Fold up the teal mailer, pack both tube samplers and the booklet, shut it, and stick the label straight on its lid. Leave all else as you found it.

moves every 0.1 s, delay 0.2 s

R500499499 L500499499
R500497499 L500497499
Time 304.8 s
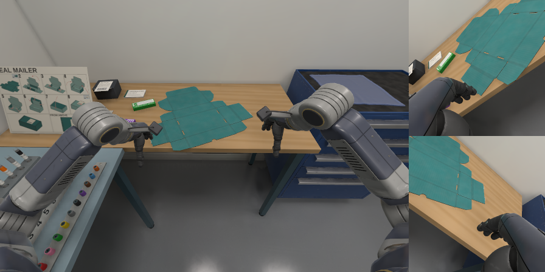C545 R553599346500600500499500600096t515488623i521606624m504606625r487607622l472604602e609589282 L450607343500600500501500400096t515512623i521394624m504394625r487393622l472396602e394596280

R500491499e500492500 L500491499e500492500
R500486499e500487500 L500486499e500487500
R500487499e500488500 L500488499e500488499
Re500495500 L500495498
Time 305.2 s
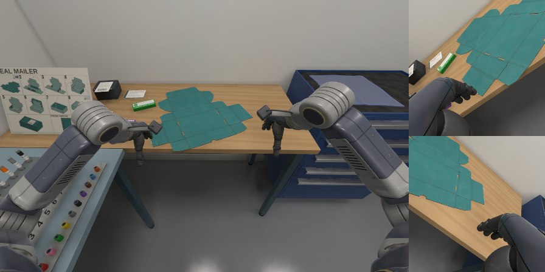C545 R553598346500600500499500600096t515488623i521606624m504606625r487607622l472604602e609589282 L450606343500600500501500400096t515512623i521394624m504394625r487393622l472396602e394597280

L500498499
R500500499
hold
hold
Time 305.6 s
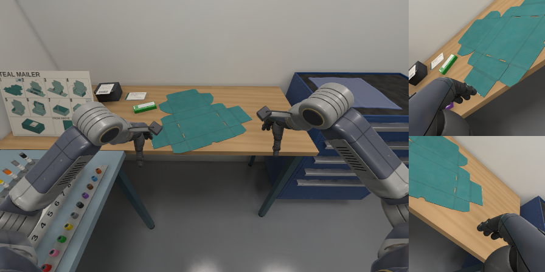C545 R553598346500600500499500600096t515488623i521606624m504606625r487607622l472604602e609588282 L450607343500600500501500400096t515512623i521394624m504394625r487393622l472396602e394596280

hold
Li499500500m500507500r500502500
Li497500500m500533494r500520501l501508504
Li495500500m501555473r501551487l503537506
Li495500500m502550457r502562457l507561486
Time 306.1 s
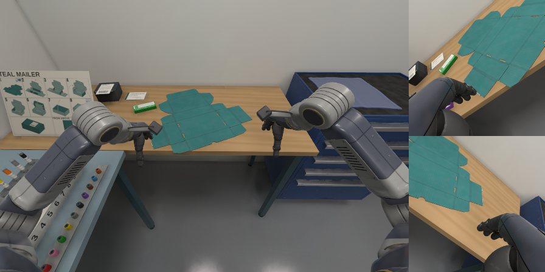C545 R553598346500600500499500600096t515488623i521606624m504606625r487607622l472604602e609588282 L450606343500600500501500400096t515512623i521394624m504399625r487395622l472396602e394596280

Lm502527461r502542447l506553460
Lr502515463l505526456
Lm500502493r501501487l501504474
Lm500501494r500500498
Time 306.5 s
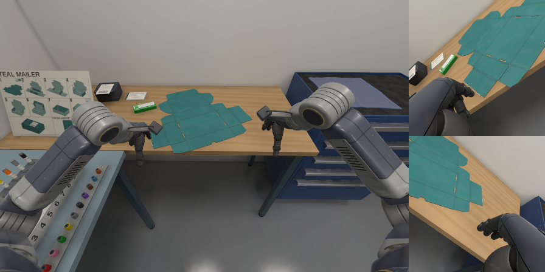C545 R553598346500600500499500600096t515488623i521606624m504606625r487607622l472604602e609588282 L450606343500600500501500400072t515512623i515395624m506456580r490460572l479462571e394596280

Lr500500498
Lm500500497r500500498l500500498
Lr500500498
Lr500500498l500500498
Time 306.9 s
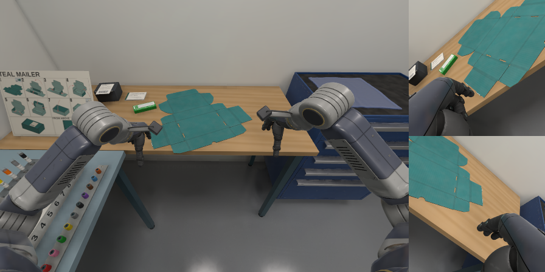C545 R553598346500600500499500600096t515488623i521606624m504606625r487607622l472604602e609588282 L450606343500600500501500400072t515512623i515395624m506456574r490461568l479461562e394596280

Ri499500500m500490500r500497501 Ll500500498
Ri497500500m500466493r500476499l501488505 Lr500499499
Ri495500500m501445471r501442481l505457504
Ri495500500m502451457r502440455l507438480 Ll500500499
Rm501474462r503463450l505451456
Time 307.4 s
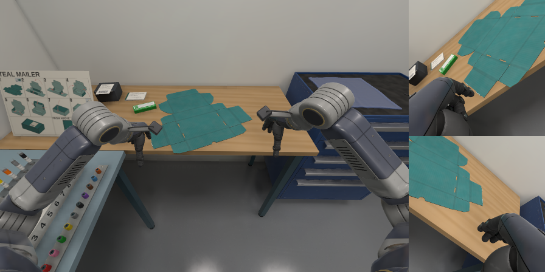C545 R553598346500600500499500600091t515488623i519606624m504582622r487590622l473596606e609588282 L450606343500600500501500400072t515512623i515395624m506456574r490460566l479461560e394596280

Rl503479458
Rm501498493
Rm501500495l500501492
Rr500500498l500500496
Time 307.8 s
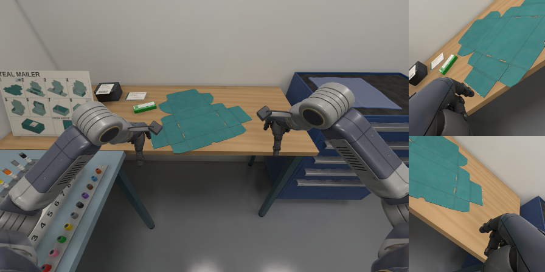C545 R553598346500600500499500600072t515488623i515605624m506544579r490540571l479538565e609588282 L450606343500600500501500400072t515512623i515395624m506456574r490460566l478461560e394596280

Rm500500497r500500498l500500498
Rr500501497l500500499
Rr500500498
hold
Rr500500499
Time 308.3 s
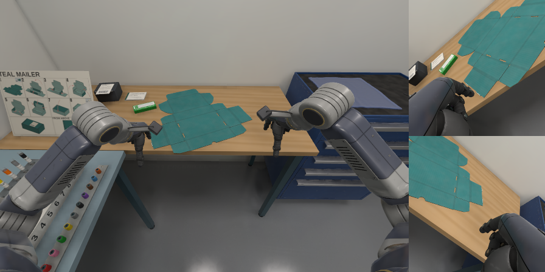C545 R553598346500600500499500600072t515488623i515605624m506543574r490540566l478539560e609588282 L450606343500600500501500400072t515512623i515395624m506456574r490460566l478461560e394596280

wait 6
R500501501500499500500t500501500i500498501 L499502500500501500500t500499500i500502501
R501509511500493500500t500509502i500485502 L493512509499507500500t500491502i500515502
R503517522499486499500t500512501i500483499 L487524519498513501500t500488501i500517499
R504522528498483499500t500514499i500487496 L484529524497516501500t500486499i500513496
R503522528498483499500t500511495i500490486 L484530524497516501500t500489495i500510486
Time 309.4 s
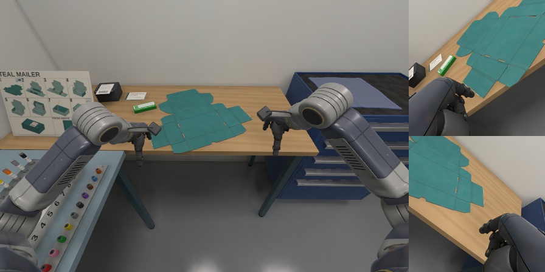C545 R554601350500600499492501600062t515493624i515596626m506543574r490540566l478539560e608590282 L448610346500600499494499400062t515507624i515404626m506456574r490460566l478461560e393598277

R503522527499484499500t500511489i501490484 L484529524497516501500t500489489i501510484
R503521527499483499500t501512484i500496492e494500508 L484529523497516500500t500488484i500504492e501499501
R503521528499483499500t500505491i501497495e492497511 L485529522497516500500t500495491i501503495e502497505
R503521528499483499500t500504493i500499498e490497514 L485527521498515501500t500496493i500501498e504497509
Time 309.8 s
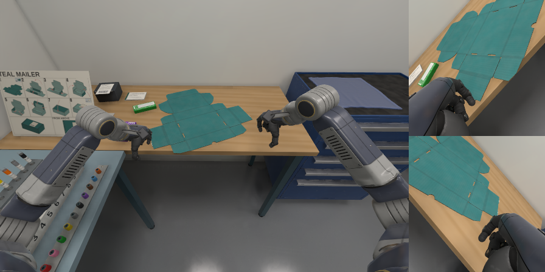C545 R555611362502600496467504594037t516510617i516579610m506543574r490540566l478539560e606591284 L441623356497600493470493405037t516490617i516421610m506456574r490460566l478461560e394600275

R503522527499483499500t499503500i500495498m500500499r500500499l501500499 L491516513499510501500t500497500i501505498m500500499r500500499
R504521527499483499500t500502497i500500499m500501500r499500500l501500500 L497504504t500498497i500500499m501500500r500500499
R504521527499483499500m500500501r500500501 Lm501500500r500501500
R503521527499484499500t500500498m500500501r500500501 Lt500500498m500500501r500500501
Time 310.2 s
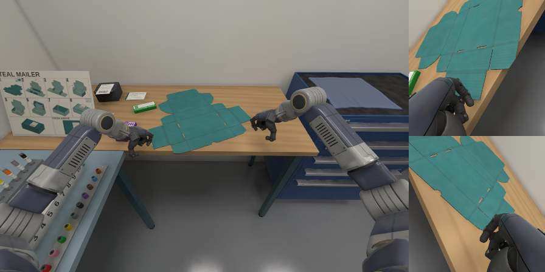C545 R557621374505600494444508582029t516516609i516576608m506543574r490540566l479539559e601590291 L436633363495599490453489412029t516484609i516424608m506456574r490460566l478461560e395599278

R504521527499484499500
R504520526499484499500
R502512516500490500500
hold
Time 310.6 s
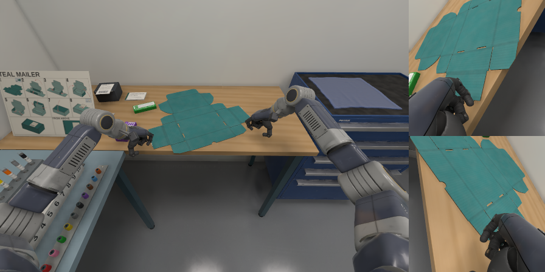C545 R558629386507599493427510568029t516516607i516578607m506544575r490540566l479539560e592587299 L436633364495599491453490412029t516484607i516422607m506456575r490460566l478461560e394599278

hold
hold
Lr500500499
hold
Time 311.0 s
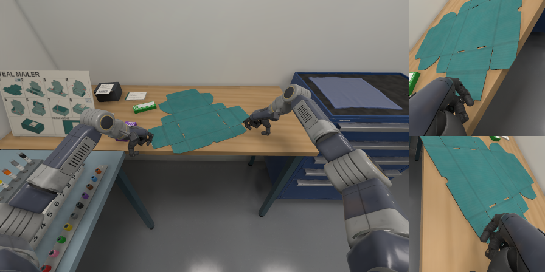C545 R559632390508599494422510561029t516516607i516578607m506544575r490540566l479539560e587585303 L436633363495599491453490412029t516484607i516422607m506456575r490460567l478461560e394599278

hold
R500499498
R501499497
hold
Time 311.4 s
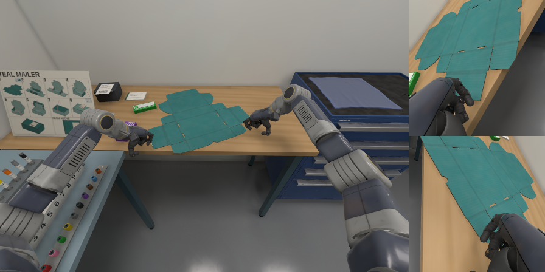C545 R559633390508599494422510561029t516516607i516578607m506544575r490540566l479539560e587585303 L436633363495599491453490412029t516484607i516422607m506456575r490460566l478461560e395599277

hold
hold
Le496493501
Le489481502
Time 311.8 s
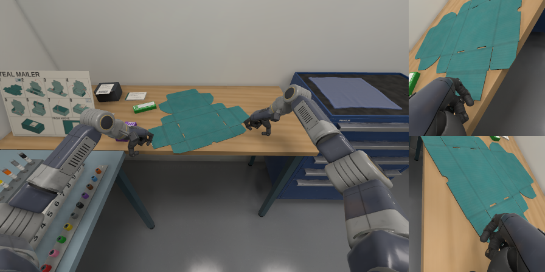C545 R559633389508599494422510561029t516516607i516578607m506544575r490540566l479539560e587585303 L436633363495599491453490412029t516484607i516422607m506456575r490460566l478461560e394599278

Le485473502
Le485469503
Le487467504
Le490466505
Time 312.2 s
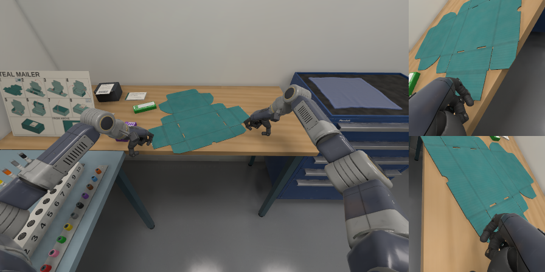C545 R559633389508599494422510561029t516516607i516578607m506544575r490540566l479539560e587585303 L436633363495599491453489412029t516484607i516422607m506456575r490460566l478461560e390592278

Le493466506
Le496474505
hold
hold
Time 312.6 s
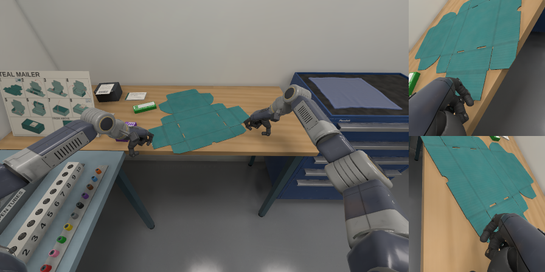C545 R559633389508599494422510561029t516516607i516578607m506544575r490540566l479539560e587585303 L436633363495599491453489412029t516484607i516422607m506456575r490460566l478461560e385575279

hold
Re500495502
Re503490502
R500499499e505486502
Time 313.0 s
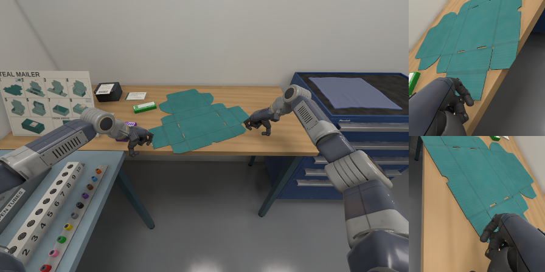C545 R559633389508599494422510561029t516516607i516578607m506544575r490540566l479539560e587585303 L436633363495599491453490412029t516484607i516422607m506456575r490460566l478461560e385574279

Re505485502
Re504484502
Re503484502
Re502484503
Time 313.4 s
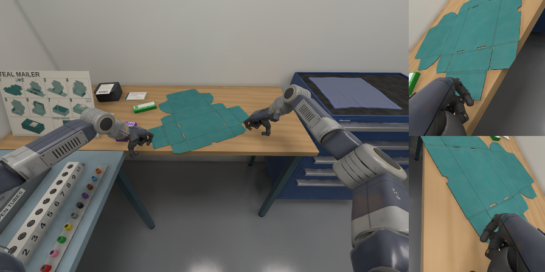C545 R559633390508599494422510561029t516516607i516578607m506544575r490540566l479539560e591578303 L436633363495599491453490412029t516484607i516422607m506456575r490460566l478461560e385575279

Re501484503
Re499485504
hold
hold
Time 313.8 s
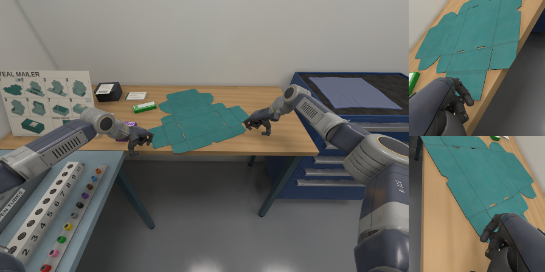C545 R559633389508599494422510561029t516516607i516578607m506544575r490540566l479539560e592571304 L436633363495599491453490412029t516484607i516422607m506456575r490460566l478461560e385574279

hold
hold
B502499501
B508496504
B517492508
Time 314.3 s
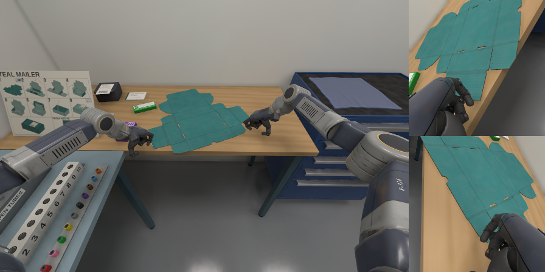C545 R559633390508599494422510561029t516516607i516578607m506544575r490540566l479539560e592570304 L436633364495599491453490412029t516484607i516422607m506456575r490460566l478461560e385575280

B527488512
B535484516
B541481519
B546479521
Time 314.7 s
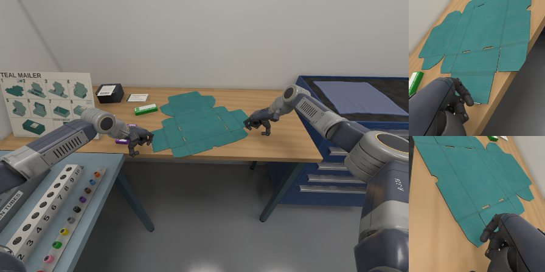C544 R559632390508599494422510561029t516516607i516578607m506544575r490540566l479539560e592571303 L437633364495599491453490412029t516484607i516422607m506456575r490460566l478461560e385575280

B549478522
B551477523
B551477524
B550478523
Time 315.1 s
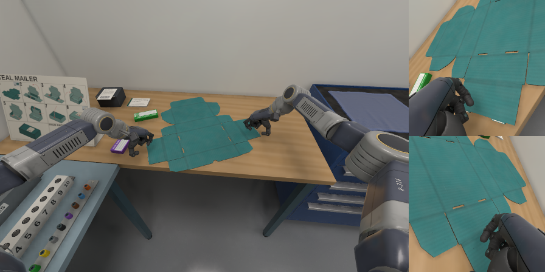C545 R559633390508599494422510561029t516516607i516578607m506544575r490540566l479539560e592571304 L436633364495599491453490412029t516484607i516422607m506456575r490460566l478461560e385575280

B546479521
B541481519
B535484516
B528488513
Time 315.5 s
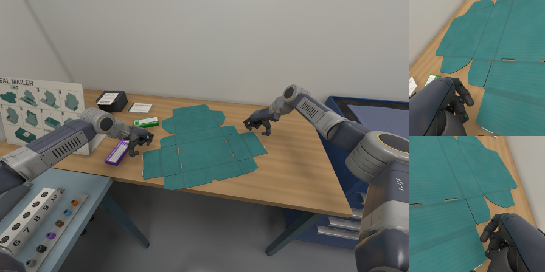C545 R559633389508599493422510561029t516516607i516578607m506544575r490540566l479539560e592570303 L436633363495599491453489412029t516484607i516422607m506456575r490460566l478461560e384574278

B519491509
R499498497 B510495505
hold
hold
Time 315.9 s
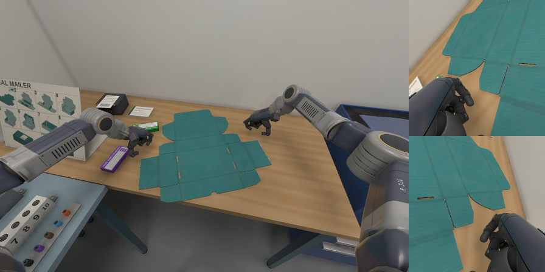C545 R559633389508599493422510561029t516516607i516578607m506544575r490540566l479539560e593570302 L436633363495599491453489412029t516484607i516422607m506456575r490460566l478461560e384574278

hold
hold
hold
hold
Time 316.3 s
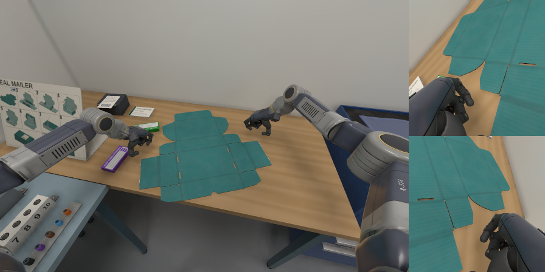C545 R559632390508599494422510561029t516516607i516578607m506544575r490540566l479539560e593570304 L436633364495599491453490412029t516484607i516422607m506456575r490460566l478461560e385574280

hold
hold
hold
hold
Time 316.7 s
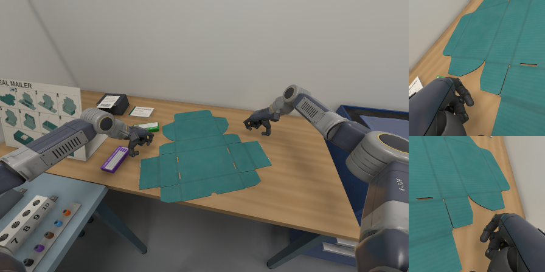C545 R559633389508599494422510561029t516516607i516578607m506544575r490540566l479539560e592570304 L436633363495599491453490412029t516484607i516422607m506456575r490460566l478461560e385575279

R499521496 L500520496
R499539494500499500500 L500538492
R499533495 L500533493
R500516498 L501517497e502506500
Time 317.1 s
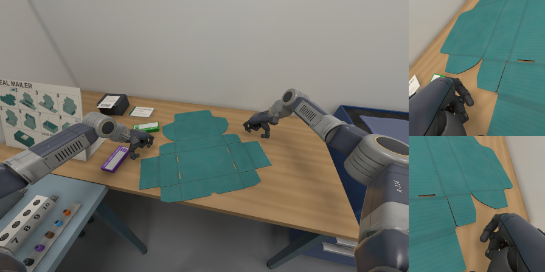C545 R559641388508599493421510561029t516516607i516578607m506544575r490540566l479539560e592575303 L436641362495599491453489412029t516484607i516422607m506456575r490460566l478461560e385579278

R500508498 L501509499
R500507498 L501507499
R500504499 L500504499
hold
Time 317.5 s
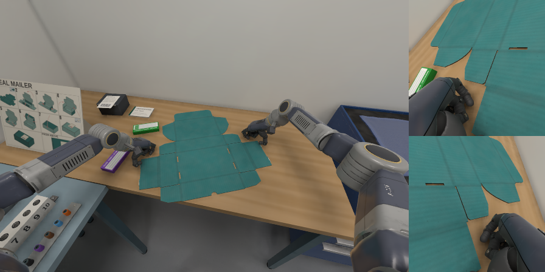C545 R558647388508599494421510561029t516516607i516578607m506544575r490540566l479539560e591578303 L436647362495599491453490412029t516484607i516423607m506456575r490460566l478461560e385581278

Li500499502
Ri499501502
R501502497 L500502497
R503501491 L502501491
R504501484499500499500i499502502e515496491 L503501485i499499502
